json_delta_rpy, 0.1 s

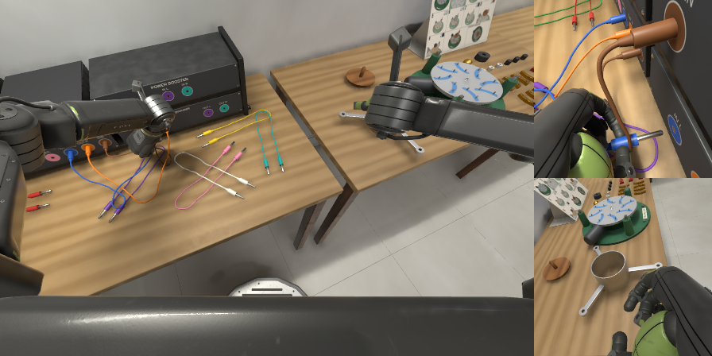R 523 -242 269, 71 23 -67, 17 -97 -17, 14, tips 17 27 106, 17 68 108, 6 44 74, -10 40 66, -22 39 59. L 580 386 54, 44 6 -90, 48 -86 18, 0, tips 16 -36 106, 19 -57 108, 7 -45 62, -10 -44 55, -22 -42 50. Base. Head 0 58. Camera 92 0 640, 52 0 -85, 0 -100 0

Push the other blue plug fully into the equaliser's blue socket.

{"left": {"position": {"x": 1.9, "y": 0.4, "z": -0.6}, "rotation": {"roll": -0.1, "pitch": 0.4, "yaw": 0.3}}}
